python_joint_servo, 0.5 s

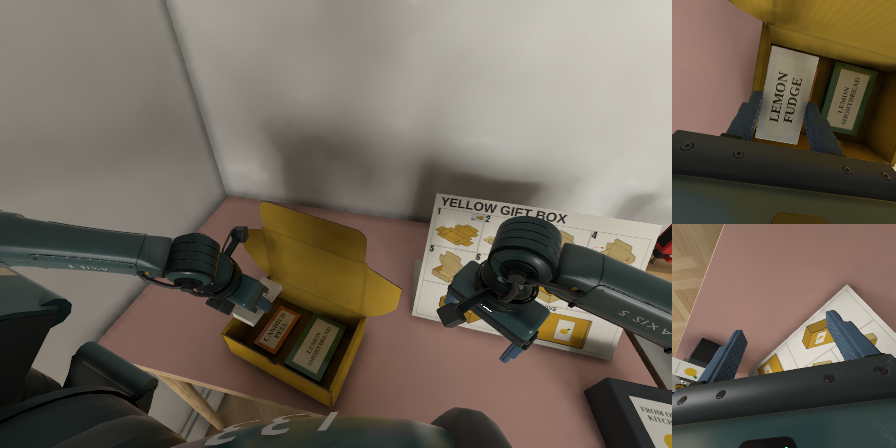R joints 72 30 -81 112 -113 98 -72, 410 -89 185, 12 -7 -99, 48 88 0, 92. L joints 90 85 -122 137 -134 58 62, 334 315 130, 35 -1 -94, -4 -100 0, 49. Torso joints 478. Base. Head 24 41. Camera 107 34 614, 69 30 -65, 40 -92 0
right.servo_j([1.249, 0.519, -1.417, 1.956, -1.964, 1.714, -1.253])
right.gripper.move(0.092)
left.servo_j([1.577, 1.487, -2.137, 2.383, -2.335, 1.007, 1.089])
left.gripper.move(0.049)
torso.move(0.478)
base.move(0.000, 0.000, 0.000)
head.move(0.411, 0.714)

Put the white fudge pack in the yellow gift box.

right.servo_j([1.251, 0.520, -1.415, 1.958, -1.962, 1.716, -1.253])
left.servo_j([1.473, 0.990, -2.062, 2.458, -2.437, 1.261, 1.631])
left.gripper.move(0.043)
torso.move(0.477)
